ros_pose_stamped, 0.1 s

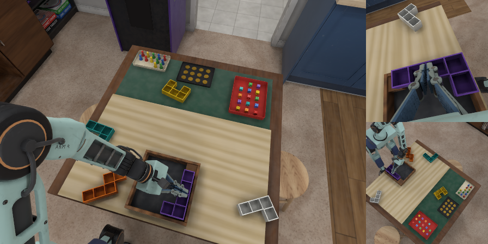R 389 -153 115, 8 -66 -75, -99 -11 -2, 2. Base. Camera 246 -202 896, 47 17 -87, 36 -93 1
pose: {position: {x: 0.3893, y: -0.1525, z: 0.1145}, orientation: {x: 0.694, y: -0.627, z: 0.268, w: 0.231}}
gripper: {position: 0.0020}
base: {forward: 0.0000, left: 0.0000, turn_left: 0.000}

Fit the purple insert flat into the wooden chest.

pose: {position: {x: 0.3883, y: -0.1527, z: 0.1099}, orientation: {x: 0.694, y: -0.629, z: 0.265, w: 0.231}}
gripper: {position: 0.0000}
base: {forward: 0.0000, left: -0.0001, turn_left: 0.000}
